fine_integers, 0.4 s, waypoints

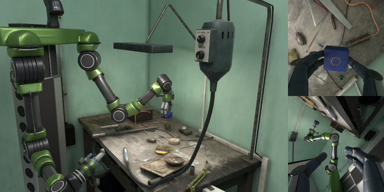R 378 -153 117, -27 96 1, -77 -21 -60, 45, tips 0 -31 145, 12 30 147, -12 31 147. L 494 470 143, -3 0 -100, 8 100 0, 50, tips 0 33 145, 12 -34 147, -12 -34 146. Base. Camera 984 -968 645, -40 88 -25, 91 42 1
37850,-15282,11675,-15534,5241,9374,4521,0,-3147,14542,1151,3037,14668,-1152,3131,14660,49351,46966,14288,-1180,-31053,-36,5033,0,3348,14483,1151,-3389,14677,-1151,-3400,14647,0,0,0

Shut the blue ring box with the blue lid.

37845,-15247,11683,-15534,5234,9374,4566,0,-3098,14501,1151,3023,14671,-1151,3172,14677,41486,63674,15494,4812,-31197,-734,3558,0,2038,14206,1151,-2199,14478,-1152,-2309,14454,5,3,-4
